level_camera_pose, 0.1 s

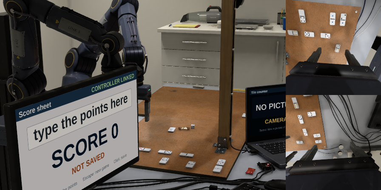R -100 448 1447, 0 100 0, -36 0 -93, 110. L -36 531 1661, 1 100 0, -93 1 36, 80. Camera 647, 0 26 97, 100 2 0
R475612612500600500464500407110 L491633665501600500407501536080

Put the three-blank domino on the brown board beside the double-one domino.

L489631669500600500407500536080
